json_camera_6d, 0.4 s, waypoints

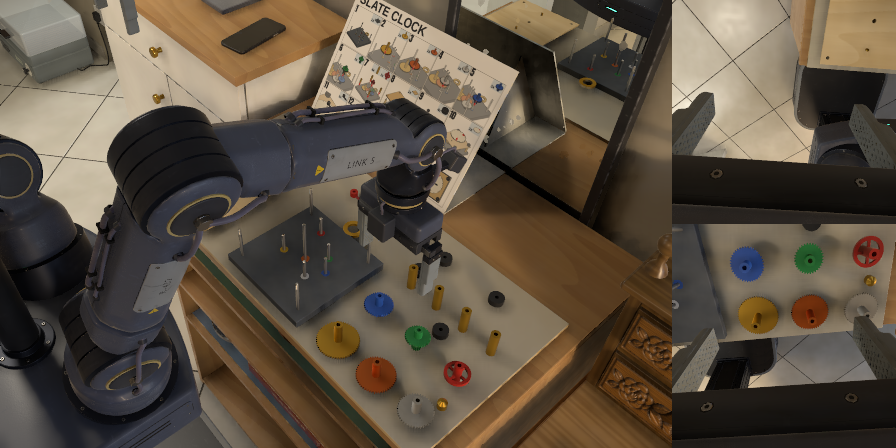R 84 52 935, -1 70 71, 64 55 -53, 110. L -390 -373 1170, -1 70 71, 64 55 -53, 110. Base. Camera 914, 1 -70 -71
{"right": {"position": [0.084, 0.052, 0.935], "rotation": [0.765, -0.453, 0.458, 0.644, 0.547, -0.534], "gripper": 0.110}, "left": {"position": [-0.390, -0.373, 1.170], "rotation": [0.765, -0.453, 0.458, 0.645, 0.547, -0.534], "gripper": 0.110}, "base": [0.000, 0.000, 0.000]}

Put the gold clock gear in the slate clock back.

{"right": {"position": [0.085, 0.054, 0.934], "rotation": [0.765, -0.454, 0.457, 0.644, 0.550, -0.531], "gripper": 0.110}, "left": {"position": [-0.389, -0.372, 1.167], "rotation": [0.765, -0.454, 0.457, 0.644, 0.550, -0.531], "gripper": 0.110}, "base": [0.003, 0.013, 0.004]}
